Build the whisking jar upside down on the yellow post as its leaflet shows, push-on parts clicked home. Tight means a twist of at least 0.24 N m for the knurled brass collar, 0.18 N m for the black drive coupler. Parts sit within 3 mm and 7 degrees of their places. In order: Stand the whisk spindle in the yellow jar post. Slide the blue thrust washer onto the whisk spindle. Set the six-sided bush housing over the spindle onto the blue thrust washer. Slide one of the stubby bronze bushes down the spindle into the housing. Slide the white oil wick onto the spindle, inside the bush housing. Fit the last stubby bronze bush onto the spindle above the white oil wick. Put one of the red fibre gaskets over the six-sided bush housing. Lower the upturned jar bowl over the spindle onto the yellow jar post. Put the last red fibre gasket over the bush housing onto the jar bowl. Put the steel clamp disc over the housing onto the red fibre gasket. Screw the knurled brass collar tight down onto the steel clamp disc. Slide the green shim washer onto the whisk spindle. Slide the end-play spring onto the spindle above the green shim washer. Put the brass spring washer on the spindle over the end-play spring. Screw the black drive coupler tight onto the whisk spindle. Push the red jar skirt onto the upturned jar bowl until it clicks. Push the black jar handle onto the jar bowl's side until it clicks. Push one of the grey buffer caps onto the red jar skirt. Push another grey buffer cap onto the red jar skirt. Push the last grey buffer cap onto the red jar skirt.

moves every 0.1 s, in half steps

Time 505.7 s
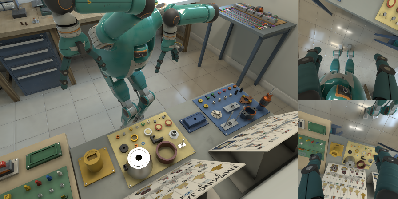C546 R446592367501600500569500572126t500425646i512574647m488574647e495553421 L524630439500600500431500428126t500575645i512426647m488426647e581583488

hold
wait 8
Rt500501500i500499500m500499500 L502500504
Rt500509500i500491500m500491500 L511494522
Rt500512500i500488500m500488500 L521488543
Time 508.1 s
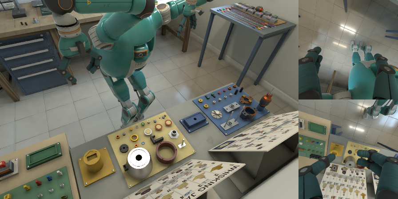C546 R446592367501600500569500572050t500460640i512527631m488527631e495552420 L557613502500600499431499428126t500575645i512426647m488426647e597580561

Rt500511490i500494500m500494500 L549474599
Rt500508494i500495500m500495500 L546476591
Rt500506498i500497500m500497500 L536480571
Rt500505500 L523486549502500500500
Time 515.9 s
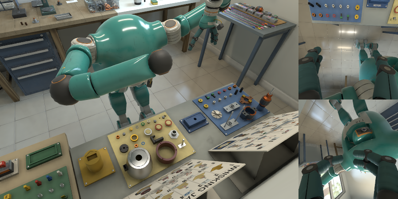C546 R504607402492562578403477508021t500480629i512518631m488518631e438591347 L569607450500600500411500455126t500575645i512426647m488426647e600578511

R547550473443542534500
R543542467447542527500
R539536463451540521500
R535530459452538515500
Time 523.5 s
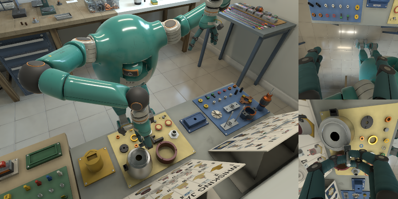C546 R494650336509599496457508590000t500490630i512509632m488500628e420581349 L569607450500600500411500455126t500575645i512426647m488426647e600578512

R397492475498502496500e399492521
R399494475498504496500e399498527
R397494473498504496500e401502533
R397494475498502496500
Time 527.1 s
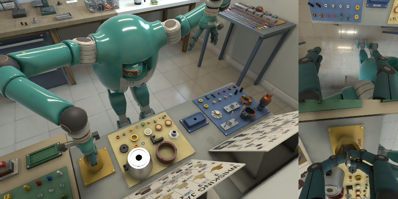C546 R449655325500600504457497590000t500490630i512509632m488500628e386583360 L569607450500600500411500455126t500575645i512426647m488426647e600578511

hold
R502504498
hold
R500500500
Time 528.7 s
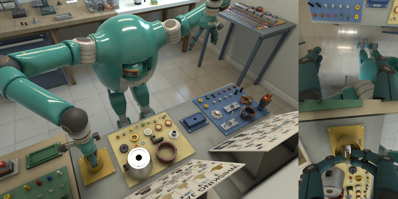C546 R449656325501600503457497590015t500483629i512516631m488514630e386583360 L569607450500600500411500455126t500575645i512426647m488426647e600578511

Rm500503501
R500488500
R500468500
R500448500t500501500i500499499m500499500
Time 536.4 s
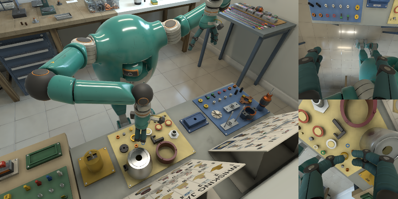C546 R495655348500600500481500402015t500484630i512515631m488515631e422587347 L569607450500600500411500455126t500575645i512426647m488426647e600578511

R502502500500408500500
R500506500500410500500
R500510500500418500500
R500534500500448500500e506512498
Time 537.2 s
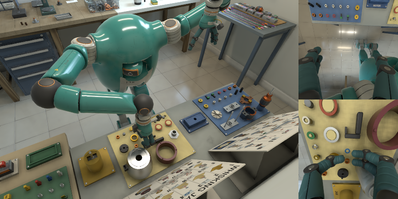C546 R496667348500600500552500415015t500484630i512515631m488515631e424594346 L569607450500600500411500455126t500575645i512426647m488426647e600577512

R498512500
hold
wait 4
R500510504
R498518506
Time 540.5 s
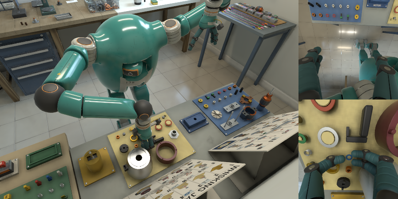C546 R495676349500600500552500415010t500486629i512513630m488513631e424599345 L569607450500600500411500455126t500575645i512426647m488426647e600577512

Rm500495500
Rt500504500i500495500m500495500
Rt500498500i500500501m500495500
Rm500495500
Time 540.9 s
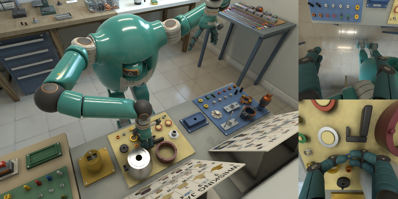C546 R495676349500600500552500415005t500488630i512511631m488508631e424599345 L569607450500600500411500455126t500575645i512426647m488426647e600577512

Rt500500499i500499499m500499499
R500502500t500503499i500498499m500500499
hold
hold
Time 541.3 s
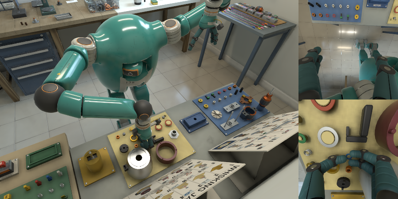C546 R495676349500600500552500415004t500488630i512511631m488507630e424599345 L569607450500600500411500455126t500575645i512426647m488426647e600577512

R500492500
R500478500
R502456498i500497499
R502438498
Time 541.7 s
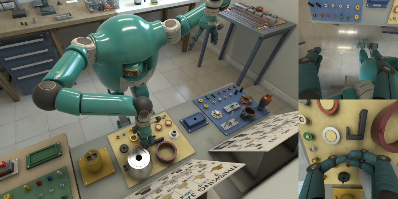C546 R495671349500600500552500415004t500489630i512511631m488507630e423596346 L569607450500600500411500455126t500575645i512426647m488426647e600577512

R500428500
R496432498500504500500
R484452490500530500500
R468478483500560500500
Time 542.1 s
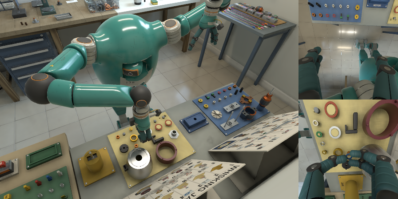C546 R493657348500600500539500408004t500489630i512511631m488507630e420590347 L569607450500600500411500455126t500575645i512426647m488426647e600577512

R457504477500580500500e460488505
R453522475500588500500
R451528475500592500500
R451528473500594500500
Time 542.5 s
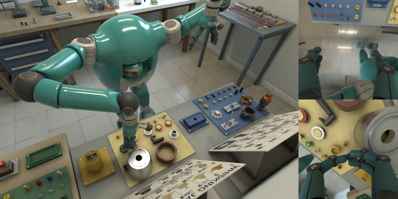C546 R483661343500600500474500403004t500489630i512511631m488507630e411590348 L569607450500600500411500455126t500575645i512426647m488426647e600578511

R451528473500592500500
R451524475500590502500e462500509
R451514475500592502500e462494513
R453500475498592500500e458490515
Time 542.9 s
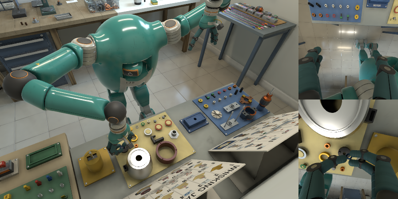C546 R472665338500600501419500441004t500489630i512511631m488507630e403590350 L569607450500600500411500455126t500575645i512426647m488426647e600578512

R451482475498592500500
R451462473500592500500i500496498m500500501
R449450473500592500500
R449442473500592502500
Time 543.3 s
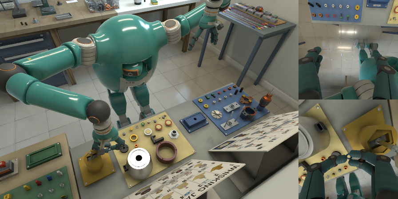C546 R463658333501600500400501496004t500489630i512511631m488507630e393587355 L569607450500600500411500455126t500575645i512426647m488426647e600578511

R451438473500592502500
R453438473500592502500e469474525
R451440475500592502500
R453444475498588500500
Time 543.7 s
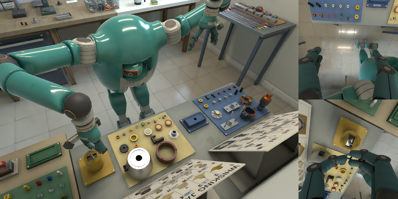C546 R451644327500600500426500567004t500489630i512511631m488507631e386582360 L569607450500600500411500455126t500575645i512426647m488426647e600578511

R463466481498568500500
R476492487500544502500
R490504494500522502500
R498504498500508500500
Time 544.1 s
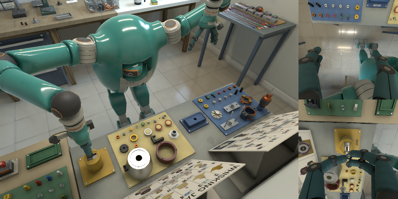C546 R447641325500600500447500585004t500489630i512511631m488507631e383582362 L569607450500600500411500455126t500575645i512426647m488426647e600578511

R500500500
hold
R500500500
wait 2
R502508498502500502500
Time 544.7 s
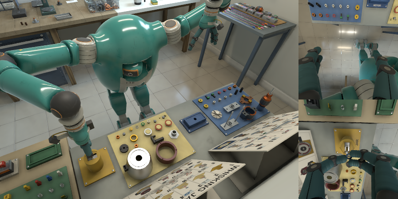C546 R447641325500600500448500585004t500489630i512511631m488507631e383582362 L569607450500600500411500455126t500575645i512426647m488426647e600578511

R506516496504500502500
R506518494504500502500
R506518496504500502500
R504514498
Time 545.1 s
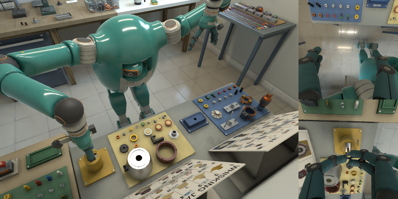C546 R448645324499600503448497585004t500489630i512511631m488507631e385583360 L569607450500600500411500455126t500575645i512426647m488426647e600578511

R500510498
R500508500
R500512500
R500518500
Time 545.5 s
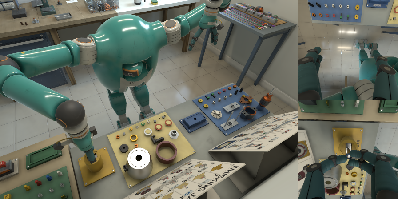C546 R448648324499600503448496585004t500489630i512511631m488507631e386584360 L569607450500600500411500455126t500575645i512426647m488426647e600578511

R500526500
R500532500
R500534500
R500528500
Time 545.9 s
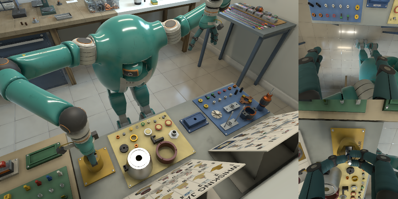C546 R448654323499600503448496585004t500489630i512511631m488507631e386585359 L569607450500600500411500455126t500575645i512426647m488426647e600578511

R500520500
hold
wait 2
Rt500501499i500498499
R502500498t500500501i500499500
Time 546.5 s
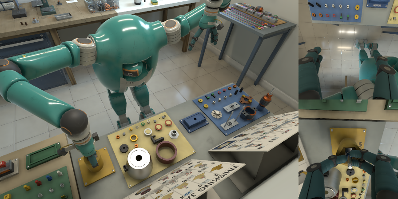C546 R448656324499600503448496585004t500488630i512511631m488507631e386586359 L569607450500600500411500455126t500575645i512426647m488426647e600578511

Rt500498500i500502500m500502500
Rt500497500i500503500m500503500
Rt500495500i500505500m500505500
Rt500497500i500503500m500506500
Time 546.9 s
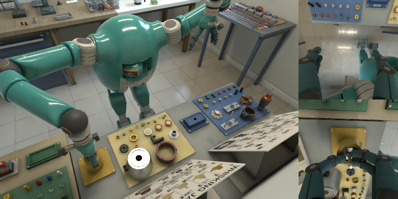C546 R448656323499600503448497585007t500486630i512513631m488509631e386586359 L569607450500600500411500455126t500575645i512426647m488426647e600578511

hold
Ri500500499
hold
hold
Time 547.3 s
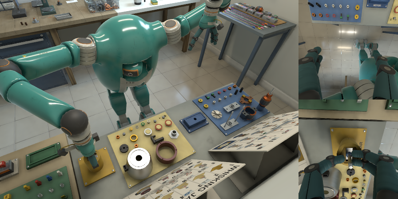C546 R448656323499600503448496585014t500484630i512515631m488514631e386586359 L569607450500600500411500455126t500575645i512426647m488426647e600578511

R500476500e500486504
R500452500t500496500i500504500m500504500
R504440502t500493500i500507500m500508500
R512444506
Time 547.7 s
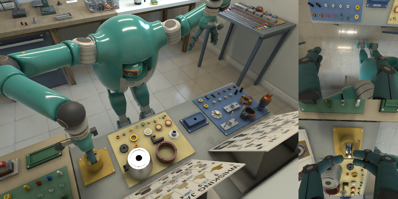C546 R448646324499600503448497585022t500479630i512519630m488519631e386583360 L569607450500600500411500455126t500575645i512426647m488426647e600578511

R543468519
R573498534500502500500i500502500
R589516542
R593520544498502498500e563496472
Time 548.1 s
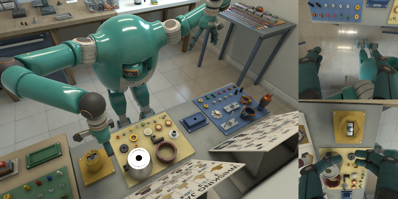C546 R461645329499600503449497586028t500477630i512522631m488522631e394582356 L569607450500600500411500455126t500575645i512426647m488426647e600578511

R593522544498502498500e567496474
R591522544e573498476
R593524544500502500500
R595520543500502498500
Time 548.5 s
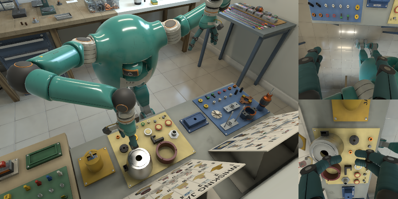C546 R484650340499600502450498587028t500477630i512522631m488522631e410582350 L569607450500600500411500455126t500575645i512426647m488426647e600578511

R593522544500502498500
R591522544498504498500
R591522544
R593520544e592506502
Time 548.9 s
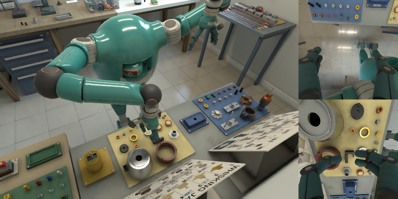C546 R504655349499600501452498588028t500477630i512522631m488522631e429585348 L569607450500600500411500455126t500575645i512426647m488426647e600578511

R591522542500502498500
R591522542498502498500
R591522544498502498500
R587520542
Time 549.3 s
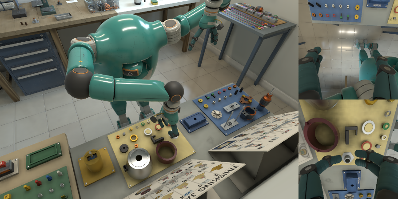C546 R524660358500600501453499588028t500477630i512522631m488522631e449587350 L569607450500600500411500455126t500575645i512426647m488426647e600577512

R563526530
R534532517500502500500
R514522506
hold
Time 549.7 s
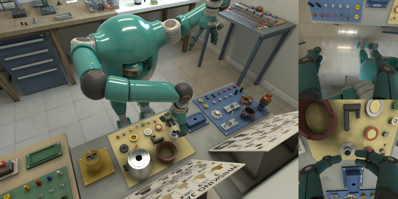C546 R531665361500600501454499589028t500477630i512522631m488522631e459591353 L569607450500600500411500455126t500575645i512426647m488426647e600577512

hold
hold
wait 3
R502512498
R504524496
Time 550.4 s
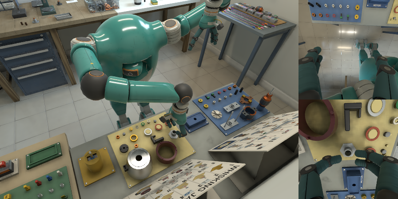C546 R531666360500600501454500589028t500477630i512522631m488522631e459592353 L569607450500600500411500455126t500575645i512426647m488426647e600577512

R504532496
R502530496
R500526498498500498500
R500522500
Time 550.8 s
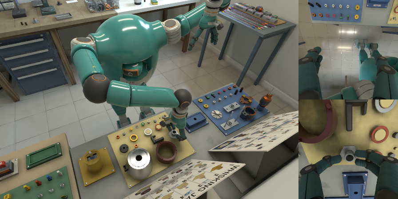C546 R532672360501600500454501589028t500477630i512522631m488522631e460595353 L569607450500600500411500455126t500575645i512426647m488426647e600577512

R500514500500500500500
hold
hold
Rt500506500i500496500m500496500
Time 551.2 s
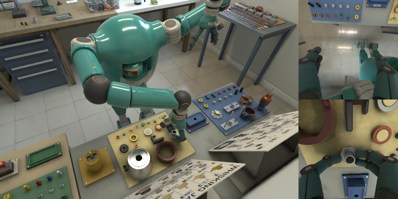C546 R532673360500600500454500589028t500477630i512522631m488522631e460596353 L569607450500600500411500455126t500575645i512426647m488426647e600577512

Ri500495500m500495500
Ri500495500m500495500
Rt500503500i500495500m500495500
Ri500495500m500495500
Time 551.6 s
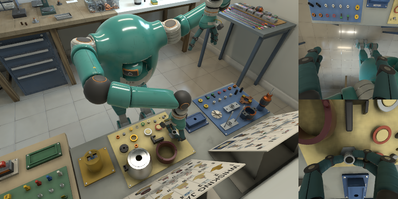C546 R532673360500600500454500589017t500482630i512517631m488517631e460596353 L569607450500600500411500455126t500575645i512426647m488426647e600577512

Rt500498499i500499500m500499500
Rt500500498i500499499m500499499
R500502500t500504497i500497498m500497498
Rt500506496i500496497m500496497
Rt500505497i500496498
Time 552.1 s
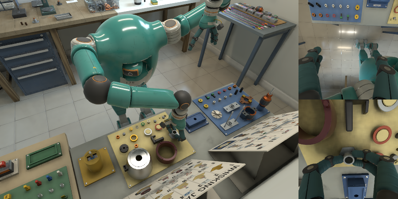C546 R532673360500600500454500589016t500482629i512516630m488516630e460596353 L569607450500600500411500455126t500575645i512426647m488426647e600577512

Rt500506498i500495498m500495498
hold
hold
R500490500
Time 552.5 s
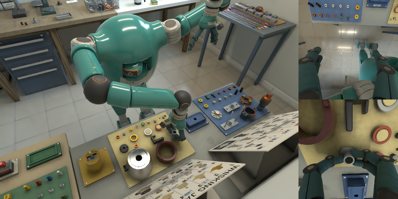C546 R532673360500600500454500589016t500483629i512516630m488516630e460596353 L569607450500600500411500455126t500575645i512426647m488426647e600577512

R498480498
R482464492
R464452483e460462489
R441446472
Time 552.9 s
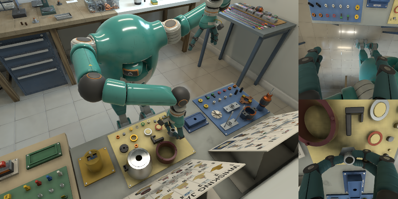C546 R528666358501600500454500589015t500483629i512516631m488516631e456591352 L569607450500600500411500455126t500575645i512426647m488426647e600578511

R425448466
R417454462
R411464460
R411470460
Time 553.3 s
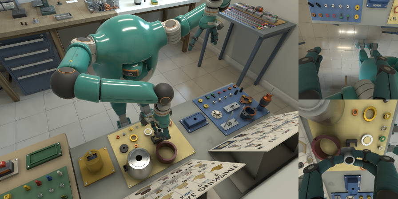C546 R511657351501600500454501589015t500483629i512516631m488516631e437585348 L569607450500600500411500455126t500575645i512426647m488426647e600578511

R411470458
R411470458
R411472458e414482510
R409474458
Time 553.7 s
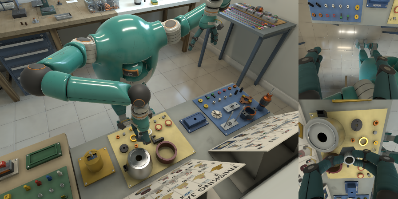C546 R494651343501600500454501589015t500483629i512516631m488516631e418582349 L569607450500600500411500455126t500575645i512426647m488426647e600578512

R409472460
R409474460500500502500
R411474458
R409474458
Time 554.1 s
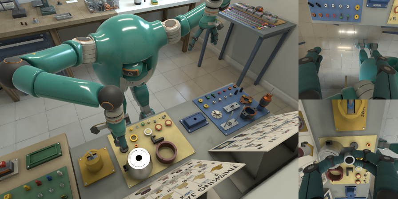C546 R472645334501600500454501589015t500483629i512516631m488516631e400581354 L569607450500600500411500455126t500575645i512426647m488426647e600577512

R409474458
R411474458
R417476462t500504499i500494497m500494497
R439494474
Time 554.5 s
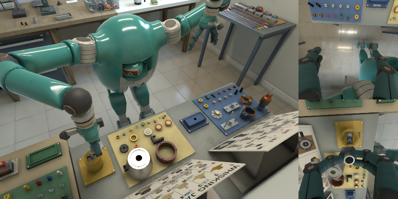C546 R452639325501600500454501589015t500483629i512516631m488516631e387581360 L569607450500600500411500455126t500575645i512426647m488426647e600577512

R464512483
R486514492
R496504498
R500500500
